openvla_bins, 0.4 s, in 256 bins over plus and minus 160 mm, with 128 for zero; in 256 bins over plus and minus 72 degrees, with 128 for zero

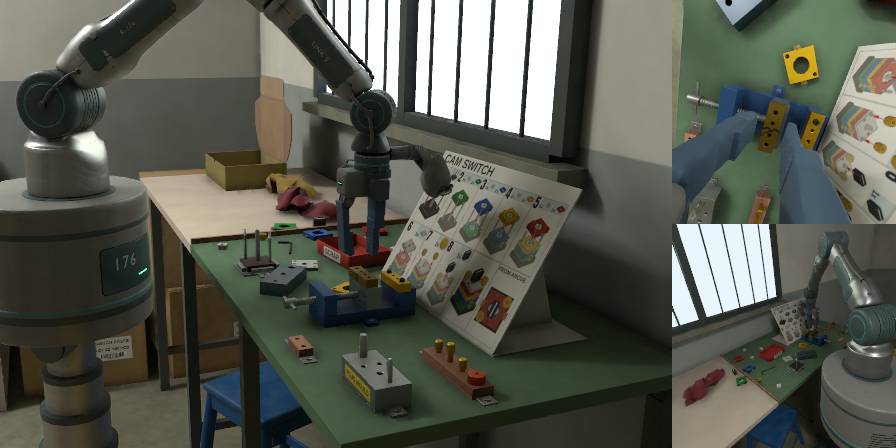R 61 44 1366, -2 97 26, 93 -8 36, 34. Base. Camera 509, 1 -97 -25

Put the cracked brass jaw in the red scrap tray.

128 128 127 128 128 128 96 128 128 128
